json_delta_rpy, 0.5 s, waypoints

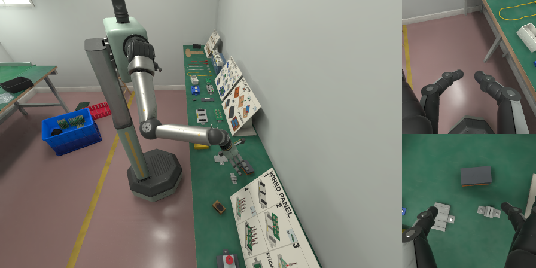R 407 -655 124, 49 -3 -87, -8 -100 0, 108, tips 0 -64 145, 23 102 129, 0 62 147, -23 103 129. L 297 494 185, 47 53 -70, 75 -66 -1, 17, tips 0 18 145, 23 -103 129, 0 -17 147, -23 -103 129. Base. Camera -45 -1087 879, 34 63 -70, 90 -44 3

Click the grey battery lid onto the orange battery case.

{"done": true}
